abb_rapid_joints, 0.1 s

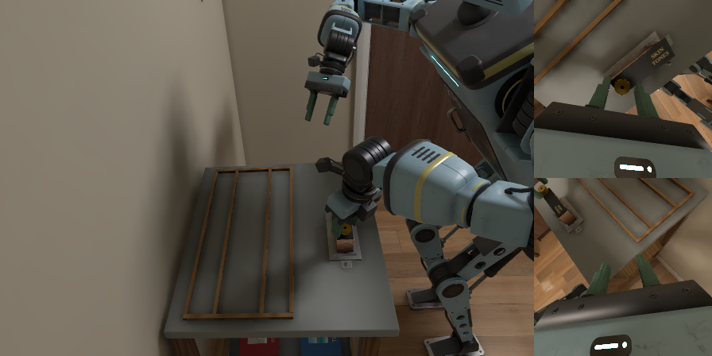R joints 122 54 -94 132 -110 50 31, 460 -96 128, 37 54 -75, 82 -58 -2, 46. L joints 132 67 -106 122 -88 69 -3, 458 274 81, 13 -21 -97, -84 -55 0, 42. Torso joints 362. Base. Camera 607 932 754, 1 -78 -62, -99 6 -9
T_ROB_R: MoveAbsJ [121.9,54.0,-93.6,132.4,-109.9,50.4,31.3], vmax, fine, tool0;
T_ROB_R: g_MoveTo 45.9;
T_ROB_L: MoveAbsJ [132.4,67.0,-106.2,121.8,-87.7,69.0,-3.0], vmax, fine, tool0;
T_ROB_L: g_MoveTo 42.2;
Set_torso [362.4];
Set_base [0.0,0.0,0.0];

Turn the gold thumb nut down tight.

T_ROB_R: MoveAbsJ [121.7,54.0,-93.7,132.3,-110.2,50.2,31.3], vmax, fine, tool0;
T_ROB_L: MoveAbsJ [133.4,60.5,-107.4,118.4,-86.6,77.1,-0.3], vmax, fine, tool0;
Set_torso [363.7];
